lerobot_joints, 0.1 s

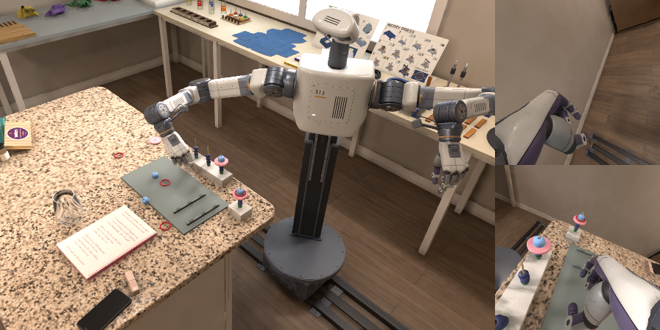R joints -29 69 41 93 107 -90 -50, 359 -516 107, -20 11 -97, 67 74 -6, 33, tips 16 14 108, 16 79 110, 6 43 74, -10 40 66, -21 39 59. L joints 137 75 -118 121 -103 80 -120, 490 350 281, 0 0 -100, -97 -25 0, 14, tips 15 -26 125, 15 -67 125, 6 -43 74, -10 -40 66, -21 -39 60. Torso joints 762. Base. Camera 1521 -50 1072, -77 -15 -62, -21 98 3
{"right_j1.pos": -29.0, "right_j2.pos": 69.4, "right_j3.pos": 40.6, "right_j4.pos": 93.0, "right_j5.pos": 106.8, "right_j6.pos": -90.2, "right_j7.pos": -50.1, "right_grip.pos": 34, "right_thumb_x.pos": 15.6, "right_thumb_y.pos": 13.7, "right_thumb_z.pos": 108.4, "right_index_x.pos": 15.8, "right_index_y.pos": 79.4, "right_index_z.pos": 109.8, "right_middle_x.pos": 6.3, "right_middle_y.pos": 43.4, "right_middle_z.pos": 73.9, "right_ring_x.pos": -9.6, "right_ring_y.pos": 39.9, "right_ring_z.pos": 65.7, "right_little_x.pos": -21.4, "right_little_y.pos": 39.1, "right_little_z.pos": 59.3, "left_j1.pos": 136.8, "left_j2.pos": 74.8, "left_j3.pos": -118.0, "left_j4.pos": 121.2, "left_j5.pos": -102.8, "left_j6.pos": 79.9, "left_j7.pos": -120.0, "left_grip.pos": 15, "left_thumb_x.pos": 15.0, "left_thumb_y.pos": -26.1, "left_thumb_z.pos": 124.5, "left_index_x.pos": 15.2, "left_index_y.pos": -67.3, "left_index_z.pos": 125.1, "left_middle_x.pos": 6.1, "left_middle_y.pos": -43.5, "left_middle_z.pos": 74.1, "left_ring_x.pos": -9.8, "left_ring_y.pos": -40.4, "left_ring_z.pos": 66.4, "left_little_x.pos": -21.0, "left_little_y.pos": -39.5, "left_little_z.pos": 59.5, "t1.pos": 762.3, "forward.pos": 0.0, "left.pos": 0.0, "turn_left.pos": 0.0}

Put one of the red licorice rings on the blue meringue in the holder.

{"right_j1.pos": -29.0, "right_j2.pos": 66.4, "right_j3.pos": 42.1, "right_j4.pos": 90.6, "right_j5.pos": 100.5, "right_j6.pos": -84.1, "right_j7.pos": -50.2, "right_grip.pos": 34, "right_thumb_x.pos": 15.5, "right_thumb_y.pos": 13.5, "right_thumb_z.pos": 108.4, "right_index_x.pos": 15.8, "right_index_y.pos": 79.6, "right_index_z.pos": 109.8, "right_middle_x.pos": 6.3, "right_middle_y.pos": 43.4, "right_middle_z.pos": 74.0, "right_ring_x.pos": -9.6, "right_ring_y.pos": 39.8, "right_ring_z.pos": 65.7, "right_little_x.pos": -21.1, "right_little_y.pos": 39.1, "right_little_z.pos": 59.1, "left_j1.pos": 136.7, "left_j2.pos": 74.8, "left_j3.pos": -118.0, "left_j4.pos": 121.2, "left_j5.pos": -102.8, "left_j6.pos": 79.9, "left_j7.pos": -120.0, "left_grip.pos": 15, "left_thumb_x.pos": 14.9, "left_thumb_y.pos": -26.0, "left_thumb_z.pos": 124.5, "left_index_x.pos": 15.1, "left_index_y.pos": -66.9, "left_index_z.pos": 125.0, "left_middle_x.pos": 6.0, "left_middle_y.pos": -43.7, "left_middle_z.pos": 74.3, "left_ring_x.pos": -10.1, "left_ring_y.pos": -39.7, "left_ring_z.pos": 65.7, "left_little_x.pos": -20.7, "left_little_y.pos": -39.7, "left_little_z.pos": 59.3, "t1.pos": 762.6, "forward.pos": -0.1, "left.pos": -0.1, "turn_left.pos": 0.0}
